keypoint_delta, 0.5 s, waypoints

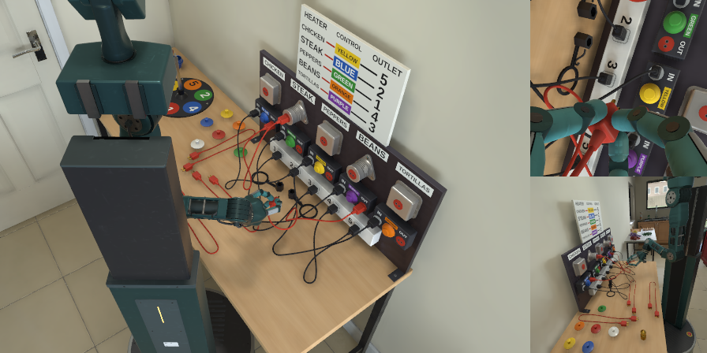R 32 1130 942, 56 37 74, 46 -88 10, 13, tips 0 -21 151, 2 1 149, -18 11 151. Base. Camera 1308, 1 73 68, 100 -1 0

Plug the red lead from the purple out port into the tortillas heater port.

R500500500505489501494511499t499519491i499499500m517481487 B455500500
